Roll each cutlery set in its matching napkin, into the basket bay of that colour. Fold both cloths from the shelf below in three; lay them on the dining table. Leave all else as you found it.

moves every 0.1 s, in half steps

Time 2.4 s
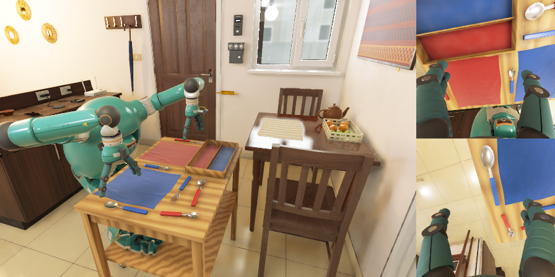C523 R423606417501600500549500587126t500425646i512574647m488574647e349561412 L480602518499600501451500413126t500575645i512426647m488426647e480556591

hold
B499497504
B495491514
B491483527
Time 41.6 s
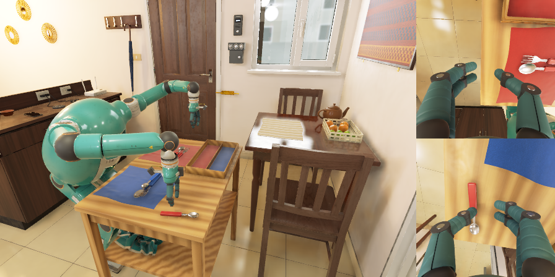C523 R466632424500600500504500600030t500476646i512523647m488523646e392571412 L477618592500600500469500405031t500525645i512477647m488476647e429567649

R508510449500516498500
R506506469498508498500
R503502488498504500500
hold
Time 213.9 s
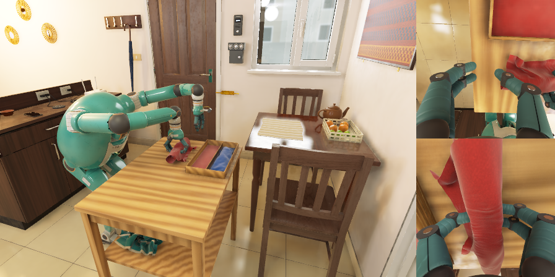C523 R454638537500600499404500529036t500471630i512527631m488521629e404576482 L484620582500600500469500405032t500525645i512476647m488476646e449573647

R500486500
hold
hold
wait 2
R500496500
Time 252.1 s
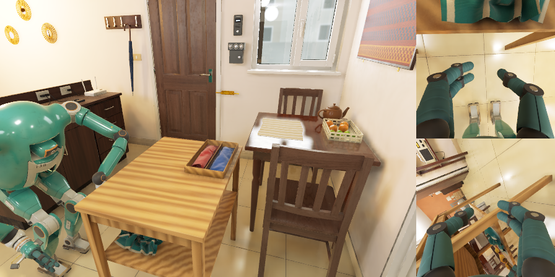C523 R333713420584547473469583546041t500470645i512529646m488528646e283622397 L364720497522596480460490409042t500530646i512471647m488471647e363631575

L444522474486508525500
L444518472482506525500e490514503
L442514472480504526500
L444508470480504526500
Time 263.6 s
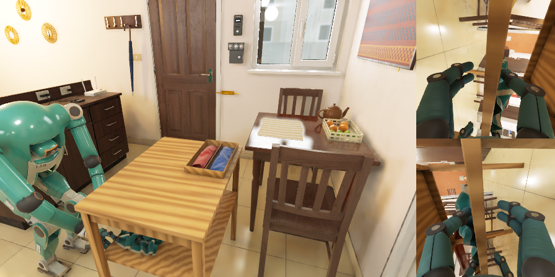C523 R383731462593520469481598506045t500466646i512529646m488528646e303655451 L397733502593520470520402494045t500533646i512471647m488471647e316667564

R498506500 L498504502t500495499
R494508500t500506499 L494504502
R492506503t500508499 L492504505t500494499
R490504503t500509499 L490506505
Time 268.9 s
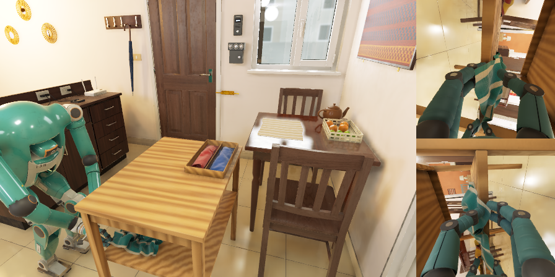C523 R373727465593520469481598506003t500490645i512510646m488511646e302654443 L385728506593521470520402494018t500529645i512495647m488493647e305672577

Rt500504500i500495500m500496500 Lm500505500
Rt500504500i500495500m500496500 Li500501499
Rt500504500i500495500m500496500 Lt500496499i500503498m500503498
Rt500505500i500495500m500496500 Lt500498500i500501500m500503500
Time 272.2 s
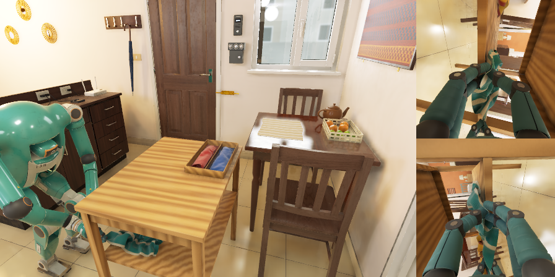C523 R366722466593521470480598507000t500496646i512504648m488504647e301652438 L378724508593521469520402493000t500510646i512500647m488499647e299673583

R462470501e500486476 L467472513
R464468501500500500500e502484476 L467470513
R468466499e500486476 L469468512
R468466499 L471466510
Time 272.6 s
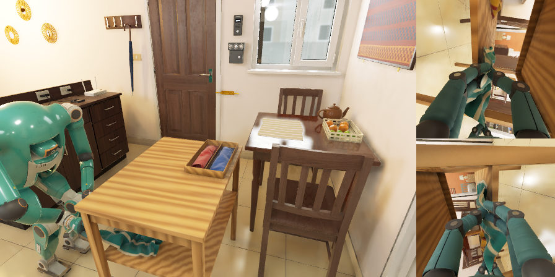C523 R358715466593521470480598507000t500496646i512504648m488504647e301649432 L371717511593521469520402493000t500510646i512500647m488499647e291673590

R470464496 L473464510
R470464496 L473462510
R472462496 L475462508
R473462494e490488473 L477462508
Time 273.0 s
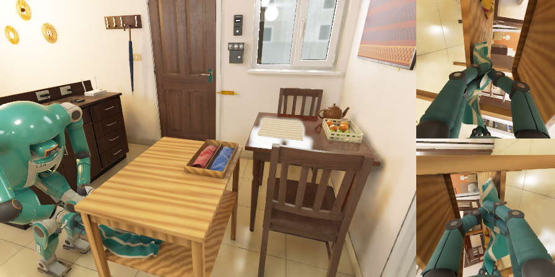C523 R351706465593521470480598507000t500496646i512504648m488504647e300646426 L365708513593521469520402493000t500510646i512500647m488499647e284672595

R475460494e479492468 L479460508
R477460494e471494466 L480458506
R479458494e469494466 L484456505
R483456491e471494468 L486456505
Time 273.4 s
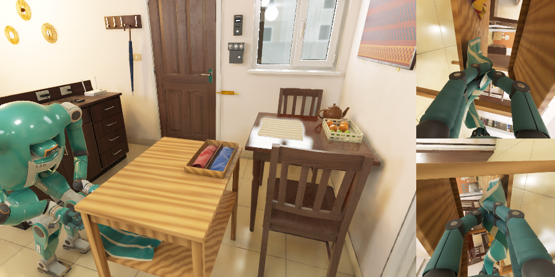C523 R346697464593522470479598507000t500496646i512504648m488504647e295644419 L361699514593521469520402493000t500510646i512500647m488499647e278671598

R485454491e471492468 L490456505
R487454493e470492470 L492454503
R489456493e470492472 L492454501
R491454493e470492474 L492454501
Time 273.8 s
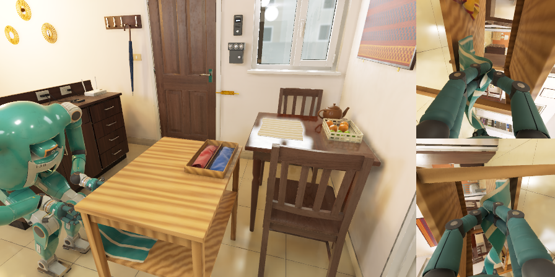C523 R343687462593522470480598507000t500496646i512504648m488504647e289642412 L359689515593521469520402493000t500510646i512500647m488499647e275670600

R491454493e470492474 L494454500
R493452492e468492476 L494454500
R493454492e468492478 L494454500
R493454492e471492482 L496454498
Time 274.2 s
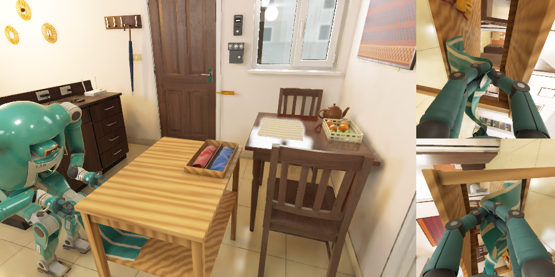C523 R342677460593521470480598507000t500496646i512504648m488504647e282640407 L358678515593521469520402493000t500510646i512500647m488499647e273669600

R496458494e475494484 L498458498
R498464496e485494487 L498464498
R500474498 L498476500
R500484498 L500486500
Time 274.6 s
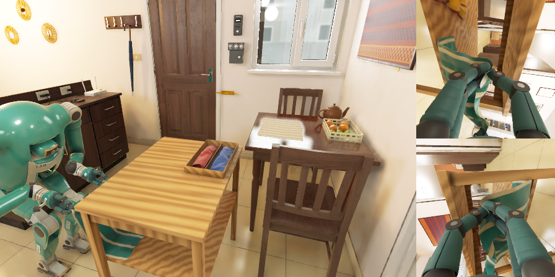C523 R341670459593521470480598507000t500496646i512504648m488504647e278639404 L358672514593521469520402493000t500510646i512500647m488499647e272670599

R500494498 L500494500
hold
L500500500
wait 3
R500492500e484500499 L502492500e496494496
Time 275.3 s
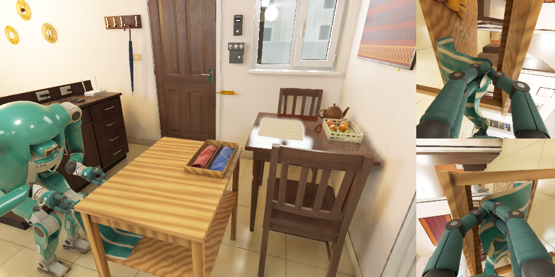C523 R341669459593521470480598507000t500496646i512504648m488504647e278638404 L358671514593521469520402493000t500510646i512500647m488499647e272670599

R500480500e466498501 L502480500e494484494
R500470500e458488503 L500470500500500498500e494472496
R502460500500500498500e458480503 L500460500e496464496
R502450500e460474505 L502450500e498462494
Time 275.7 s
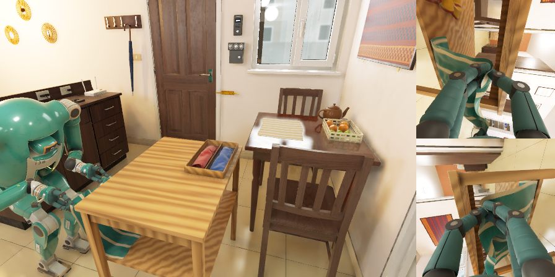C523 R341662459593521470481598507000t500496646i512504648m488504647e270636405 L358664514593520469519402493000t500510646i512500647m488499647e271664598

R500448500e464470505 L502446500e498462494
R500450500e470468504 L500450500e500462496
R502456500e476466504 L500456500e500462498
R502458500e478466506 L500458500e500460500
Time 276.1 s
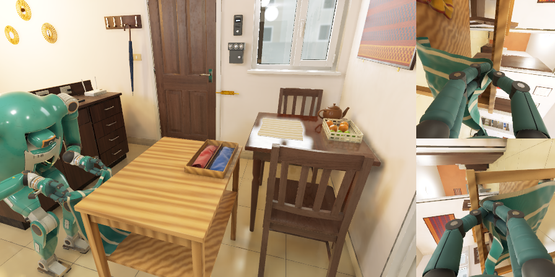C523 R341651459593520470481598507000t500496646i512504648m488504647e264629406 L359653514593520469519402493000t500510646i512500647m488499647e271656597

R500458500500498498500e476464506 L500458500500500498500e500460500
R500460500e478464506 L500460500e502460500
R500460500e481464508 L500460500e502460500
R500458500e481464510 L502458500e502458500
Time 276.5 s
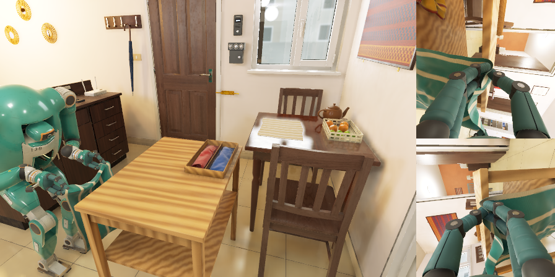C523 R342642459594520471482598506000t500496646i512504648m488504647e259621407 L359643514593519469518402493000t500510646i512500647m488499647e271647597

R500458500e479462510 L502460500e502458500
R500462500500500500500e479462512 L500462500e502458502
R500460500e477462512 L498458500e502456502
R500460500e475462514 L500460500e502456502
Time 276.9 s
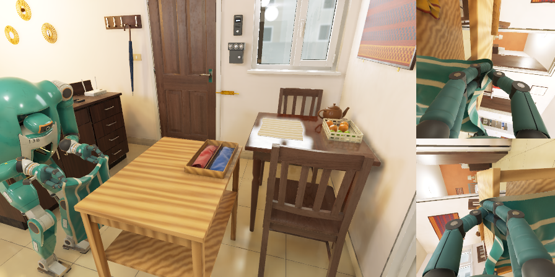C523 R342632459594519471482598506000t500496646i512504648m488504647e254612409 L359634514593519469518402494000t500510646i512500647m488499647e272637597

R498464500e473462516 L500464500e502456502
R496472500e469466518 L498472500e500456504
R496484500500500502500e468470521 L496484500500500502500e498458506
R496498500500500504500e471488518 L496498502500500504500e498474504
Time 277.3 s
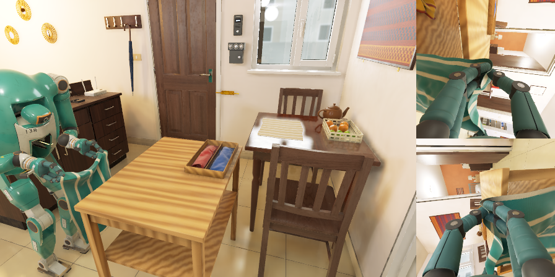C523 R341626459593520470481598506000t500496646i512504648m488504647e247605413 L358628514593519469518402494000t500510646i512500647m488499647e272628598

R496506502e481502512 L496506502
L498506500
R502494500
hold
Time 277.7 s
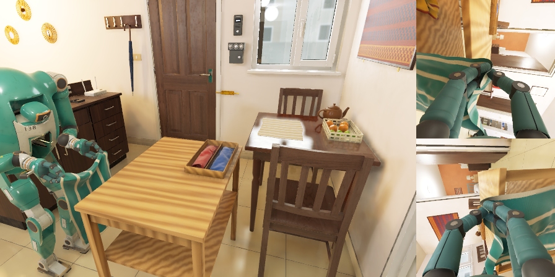C523 R341627459593521471480598506000t500496646i512504648m488504647e245605414 L358629514593521469520402493000t500510646i512500647m488499647e271627599

hold
hold
hold
hold
